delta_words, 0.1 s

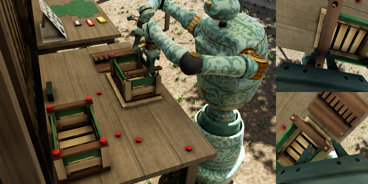R -11 682 1423, -27 96 6, 24 0 97, 66. L 62 688 1157, 0 100 0, -36 0 93, 29. Base. Camera 869, 0 59 81, 100 0 0

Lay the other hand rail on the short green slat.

R right 0 L left 1 down 4 tipaway 0 close 29 B500500500
